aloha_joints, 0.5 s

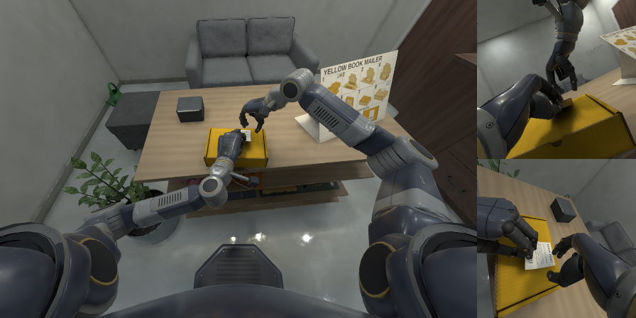R joints 31 76 -73 83 76 -66 -3, 564 -48 123, 1 2 -100, 63 78 3, 37, tips 15 21 124, 24 73 125, 7 73 126, -10 40 66, -21 39 60. L joints 42 40 -106 112 136 60 -89, 502 -13 110, 72 -32 -62, -65 1 -76, 0, tips 16 -42 124, 23 -55 125, 7 -55 125, -10 -42 57, -22 -41 52. Torso joints 502. Base. Head 0 54. Camera 107 1 553, 58 0 -82, 0 -100 0
[0.725, 0.694, -1.843, 1.963, 2.366, 1.052, -1.549, 0.00, 0.016, -0.042, 0.124, 0.023, -0.055, 0.125, 0.007, -0.055, 0.125, -0.010, -0.042, 0.057, -0.022, -0.041, 0.052, 0.550, 1.333, -1.271, 1.457, 1.329, -1.158, -0.056, 0.38, 0.015, 0.021, 0.124, 0.024, 0.073, 0.125, 0.007, 0.073, 0.126, -0.010, 0.040, 0.066, -0.021, 0.039, 0.060, 0.502, 0.000, 0.000, 0.000, 0.000, 0.951]

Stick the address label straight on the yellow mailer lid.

[0.783, 0.661, -1.941, 1.936, 2.274, 1.041, -1.482, 0.00, 0.017, -0.046, 0.122, 0.022, -0.052, 0.124, 0.006, -0.054, 0.124, -0.011, -0.042, 0.058, -0.021, -0.041, 0.052, 0.513, 1.318, -1.284, 1.445, 1.294, -1.134, -0.034, 0.38, 0.015, 0.021, 0.124, 0.024, 0.073, 0.125, 0.007, 0.073, 0.126, -0.010, 0.040, 0.067, -0.021, 0.039, 0.060, 0.502, 0.000, 0.000, 0.000, 0.000, 0.951]
